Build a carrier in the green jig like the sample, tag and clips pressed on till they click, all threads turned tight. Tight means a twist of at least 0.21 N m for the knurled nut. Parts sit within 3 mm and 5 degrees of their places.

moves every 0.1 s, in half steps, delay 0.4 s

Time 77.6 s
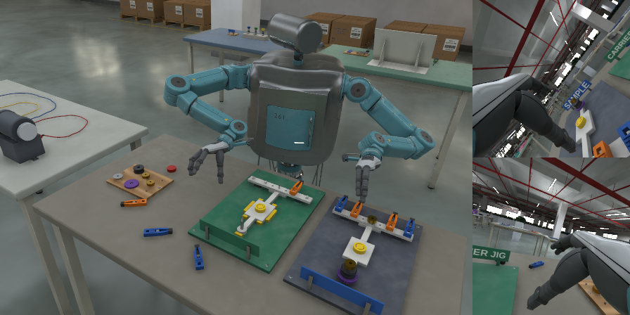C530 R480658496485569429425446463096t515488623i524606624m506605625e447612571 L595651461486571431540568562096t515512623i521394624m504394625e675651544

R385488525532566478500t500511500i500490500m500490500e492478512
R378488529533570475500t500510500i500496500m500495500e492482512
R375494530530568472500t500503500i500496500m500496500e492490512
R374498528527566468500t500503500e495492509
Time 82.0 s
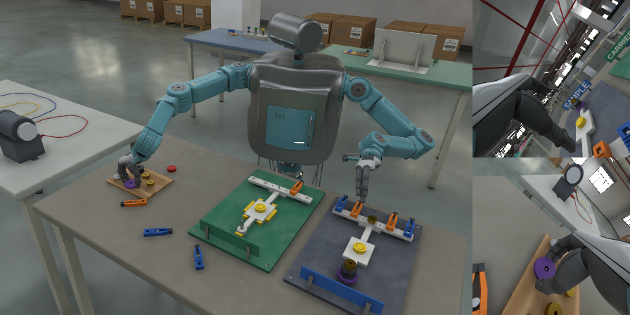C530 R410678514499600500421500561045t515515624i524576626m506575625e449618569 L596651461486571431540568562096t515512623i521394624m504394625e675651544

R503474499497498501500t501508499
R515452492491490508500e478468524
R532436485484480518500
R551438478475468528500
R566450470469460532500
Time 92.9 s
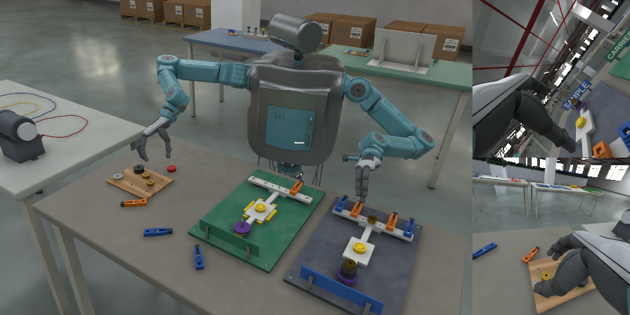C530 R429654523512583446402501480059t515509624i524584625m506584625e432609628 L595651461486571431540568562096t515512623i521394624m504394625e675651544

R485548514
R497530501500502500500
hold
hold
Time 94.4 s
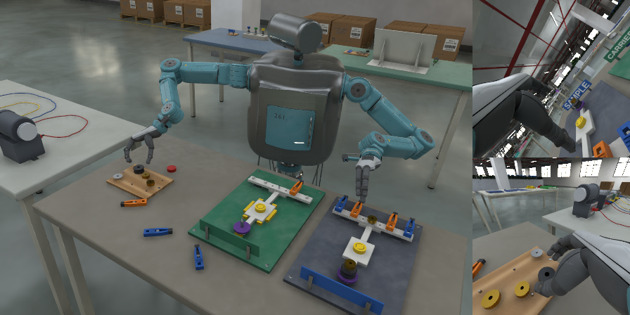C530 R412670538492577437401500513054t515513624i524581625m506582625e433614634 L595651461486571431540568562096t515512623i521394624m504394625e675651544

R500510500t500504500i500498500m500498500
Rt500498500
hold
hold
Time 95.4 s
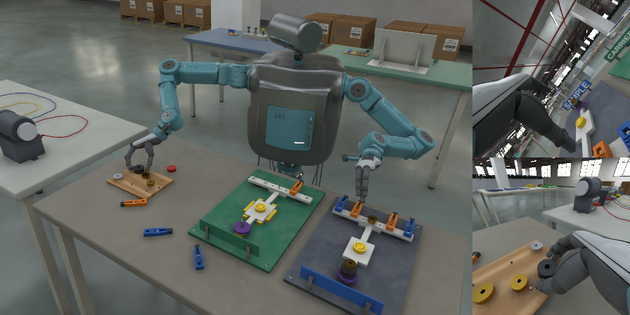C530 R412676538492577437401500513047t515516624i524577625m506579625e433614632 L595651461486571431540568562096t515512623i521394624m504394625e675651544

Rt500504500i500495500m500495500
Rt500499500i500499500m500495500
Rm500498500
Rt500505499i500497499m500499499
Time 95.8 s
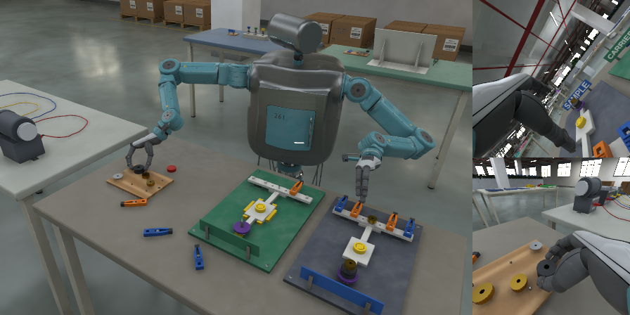C530 R412676538492577437401500513036t515521624i524571626m506573625e433614632 L595651461486571431540568562096t515512623i521394624m504394625e675651544

R500496500t500510499i499495499m500498499
R500488500t501513498i499494499m500497499
R500480500m500496499
R503470497i499493499m500495499
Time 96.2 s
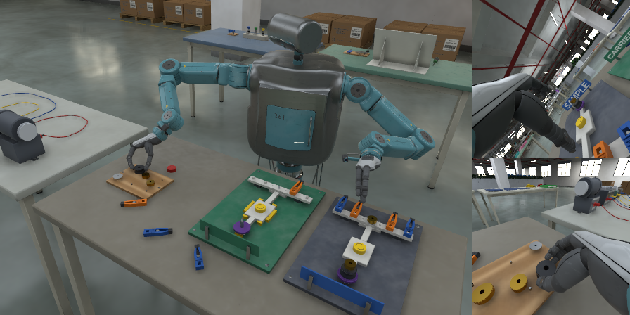C530 R412676538492577437401500513035t515520624i524570626m506569625e433614632 L595651461486571431540568562096t515512623i521394624m504394625e675651544

R514450488500498500500m500494498
R531430474499496502500
R555428452500492500500
R576436431500488500500
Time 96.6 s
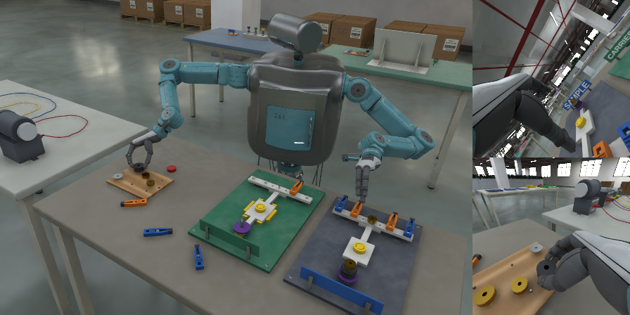C530 R412672538492577437401500513033t515522624i524570626m507570625e433614634 L595651461486571431540568562096t515512623i521394624m504394625e675651544

R589452421500486500500
R595462416500484500500
R598472415500484500500
R598478415500484500500e515468390
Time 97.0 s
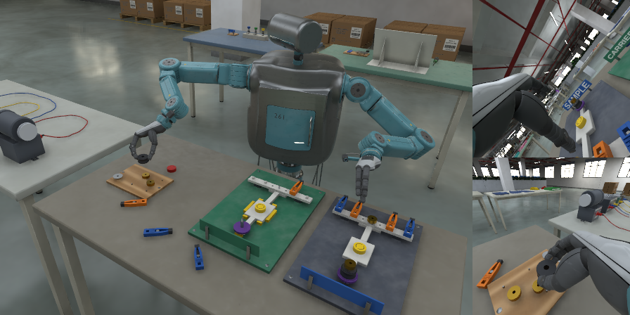C530 R423658528495577436400500507032t515522624i523569626m507569625e432610627 L595651461486571431540568562096t515512623i521394624m504394625e675651544

R598486415500484500500e523470392
R598488415500484500500e530476396
R598490415498484499500e541486395
R598494415498484499500e547484402
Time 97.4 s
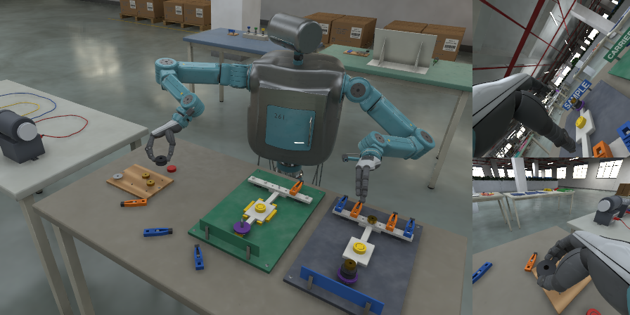C530 R444651510503577436400500496032t515522624i523569626m507569625e433604604 L595651461486571431540568562096t515512623i521394624m504394625e675651544

R598498415500484500500
R598500415500484500500
R598504413500484500500e567504414
R598508413498484499500e573502420
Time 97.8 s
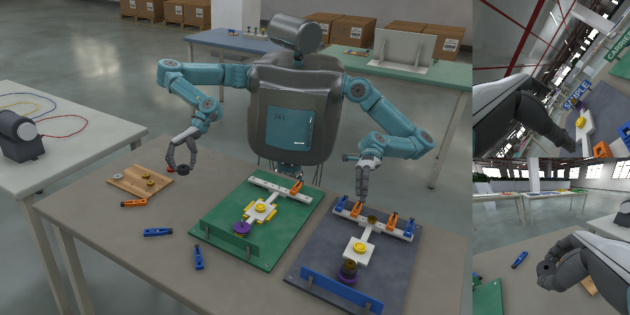C530 R465649492510577437401500484032t515522624i523569626m507569625e441600582 L595651461486571431540568562096t515512623i521394624m504394625e675651544

R598512415498484499500
R594516418498484499500
R584524426500486500500e579524443
R570532438499488502500e573524454
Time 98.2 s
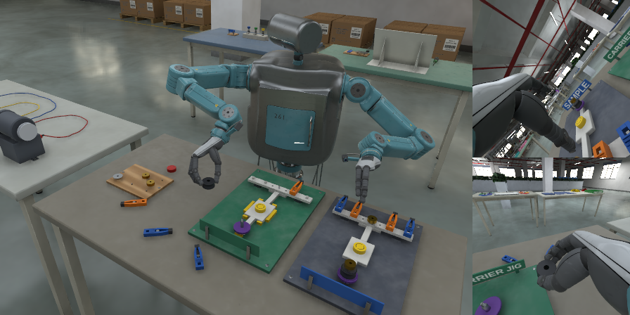C530 R487650473517577439404500473032t515522624i523569626m507569625e456600563 L595651461486571431540568562096t515512623i521394624m504394625e675651544

R543538461
R515542484
R501528496498498499500
R498510499
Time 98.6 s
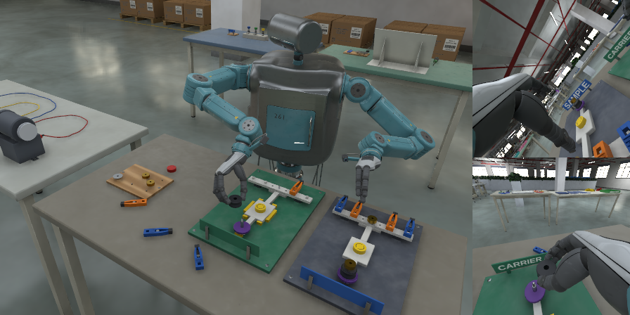C530 R506655458524577441407500463032t515522624i523569626m507569625e472605551 L596651461486571431540568562096t515512623i521394624m504394625e675651544

hold
hold
hold
hold
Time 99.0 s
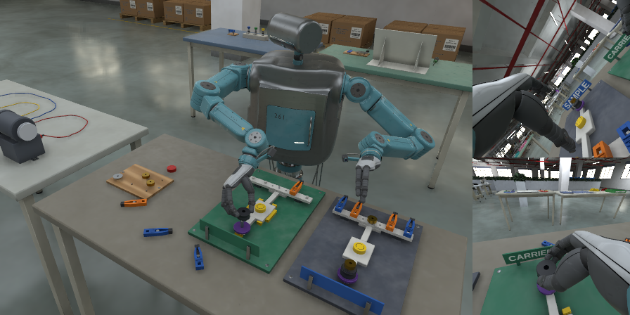C530 R508661455525577441408500461032t515522624i523569626m507569625e475609549 L595651461486571431540568562096t515512623i521394624m504394625e675651544

R498500499500502500500
R496502499501502498500
R496506499
R498510499
R500512500
R500512500
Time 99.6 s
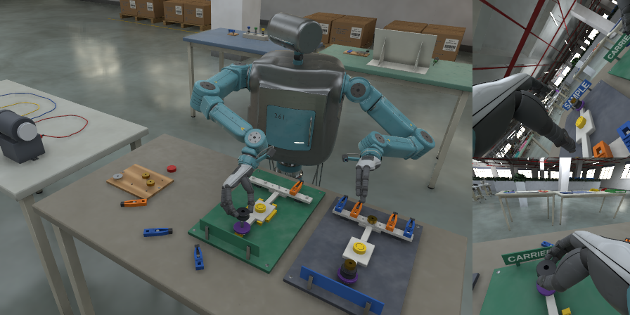C530 R508661455524577440407500462032t515522624i523569626m507569625e475609549 L595651461486571431540568562096t515512623i521394624m504394625e675651544

R500512500
R500512500i500493498m499496499
R500512500
R500510500
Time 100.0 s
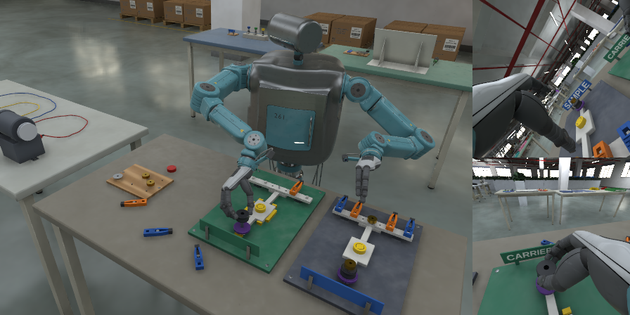C530 R507663455525577441407500462032t515522624i523569626m507569625e475611549 L595651461486571431540568562096t515512623i521394624m504394625e675651544

R500510500
R500512500e497516501
R500512500e497520501
R498512499
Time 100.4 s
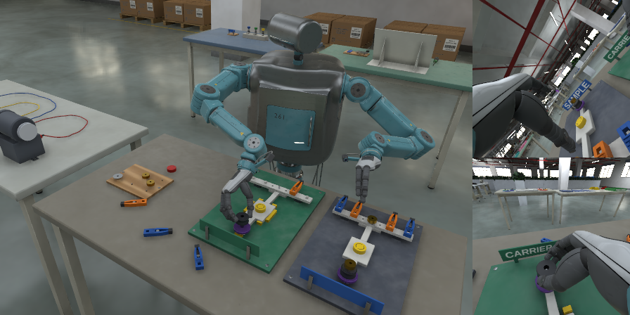C530 R507666455525576440407500462032t515522624i524569626m506569625e475612549 L595651461486571431540568562096t515512623i521394624m504394625e675651544

R500510500
R500512500
R500512500
R500510500
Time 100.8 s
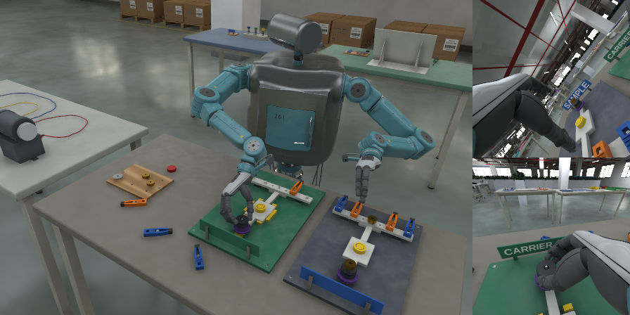C530 R507668455525577441407500462032t515522624i524569625m506569625e475615549 L595651461486571431540568562096t515512623i521394624m504394625e675651544

hold
hold
Rt501510498i499494499
Rt501505499i500497499m500498499
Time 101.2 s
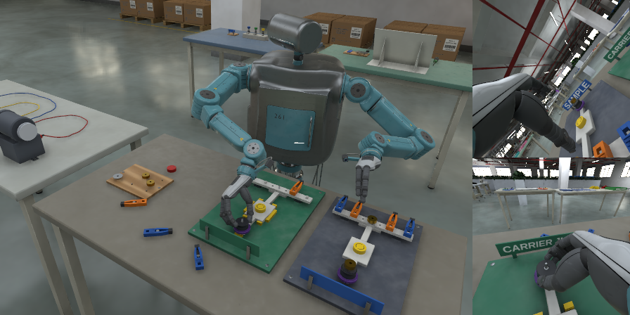C530 R507671455525576440407500462032t515522624i524569625m506569625e475617549 L595651461486571431540568562096t515512623i521394624m504394625e675651544

Rt500499500i500501500m500501500
hold
R500496500t500499500i500502500m500502500
R500488500t500498500i500502500m500503500
R500478500t500496500i500504500m500505500
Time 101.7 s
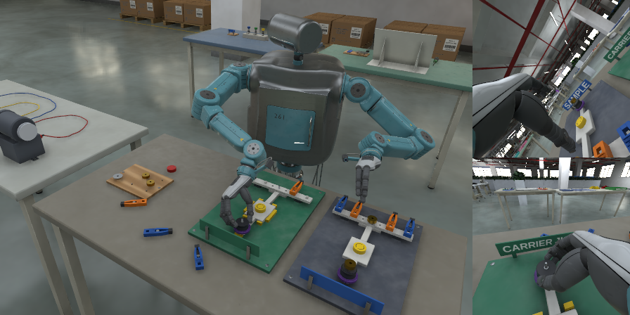C530 R507671455525576440407500462034t516521624i524570625m506569625e475617549 L595651461486571431540568562096t515512623i521394624m504394625e675651544

R497468501t500494500i500508500m500508500
R481454515504498501500t500496500
R458442533510496503500e450454526
R431444554513494506500i499501500e430448543
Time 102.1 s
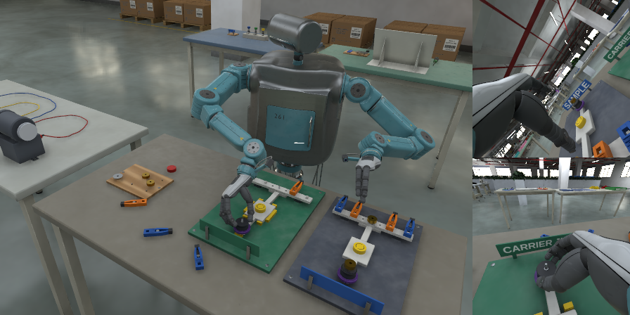C530 R507669455525577441407500462039t515518625i524572626m506572625e475616549 L595651461486571431540568562096t515512623i521394624m504394625e675651544

R414458569519492508500e419454559
R405470577522490509500e417462571
R402478579522490511500e424470575
R400484580522492511500e431476579
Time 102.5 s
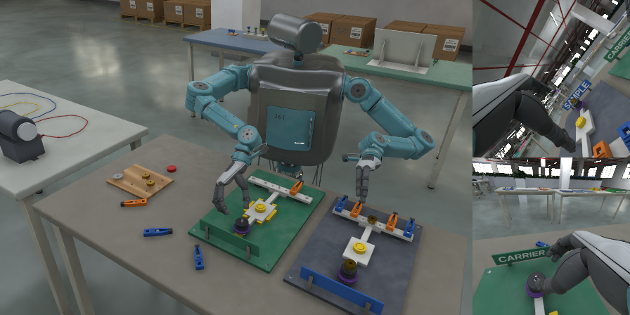C530 R499658462524580445408500460049t515515624i524579626m506579625e465608554 L596651461486571431540568561096t515512623i521394624m504394625e675651544

R400490580522492511500e440482580
R400494580522490511500e445488583
R402496580522490511500e454492582
R402500580521492513500e460498582
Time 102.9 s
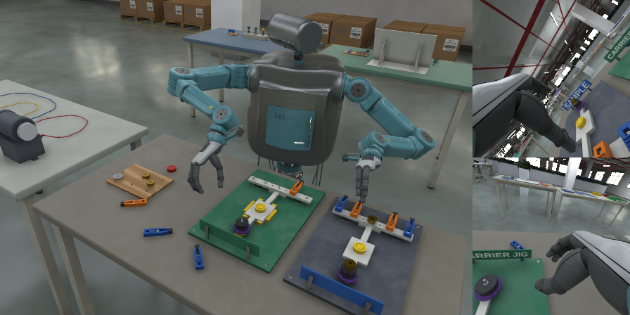C530 R478653479521589460411500454050t515514624i523579626m506579625e449601570 L595651461486571431540568561096t515512623i521394624m504394625e675651544

R402504579521492513500e467500578
R400512578521492513500
R402514579521490513500
R404520579519490512500
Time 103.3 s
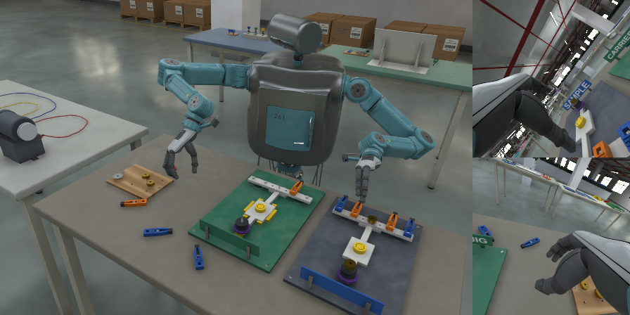C530 R456652497515596475415500448050t515514624i523579626m506579625e438599588 L595651461486571431540568561096t515512623i521394624m504394625e675651544

R407528576519492514500
R419540565517494514500
R436550551514494510500
R461552530e497510522
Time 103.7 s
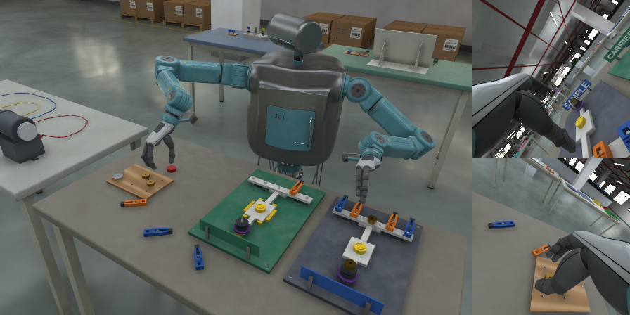C530 R435655515507599490418500442050t515514624i523579626m506579625e433602605 L595651461486571431540568562096t515512623i521394624m504394625e675651544

R486546512
R497526501
R500510500
hold
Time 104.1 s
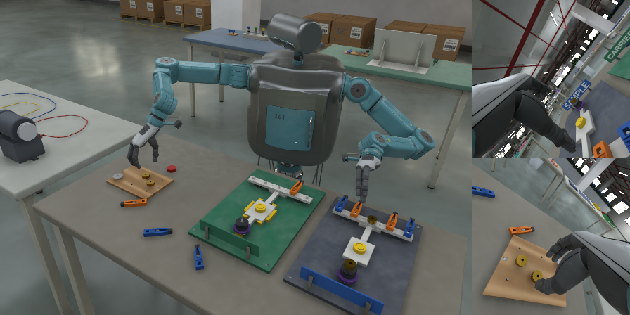C530 R421665526501600500421500439050t515514624i523579626m506579625e432606614 L595651461486571431540568562096t515512623i521394624m504394625e675651544

hold
R500514500502500501500t500506500i500495500m500495500
R500526500
R500532500i500495500
R501530498499500502500t500502500i500499500m500499500
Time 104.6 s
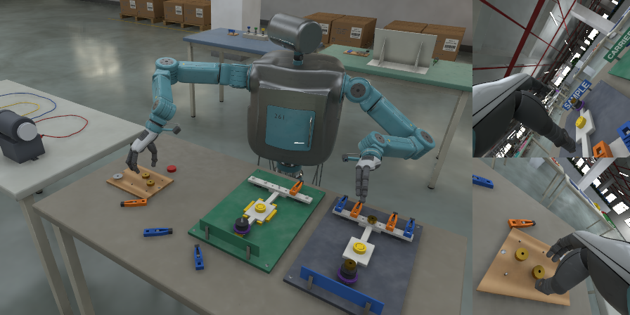C530 R421669526500600499421500439050t515514624i523579626m506579625e431607614 L595651461486571431540568562096t515512623i521394624m504394625e675651544

R500526500t500507499i500496499m500497499
R500520500t500501500i500499500m500499500
Rt500506499i500496500m500497500
Rt499498500i500501500m500500501
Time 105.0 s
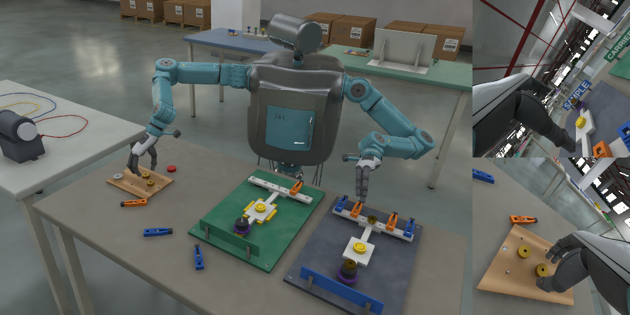C530 R421674526500600500421500439039t516520625i523574626m506574625e431608613 L595651461486571431540568562096t515512623i521394624m504394625e675651544

hold
R500500500
Rt500502500i500497500m500497500
Rt500504500m500495500
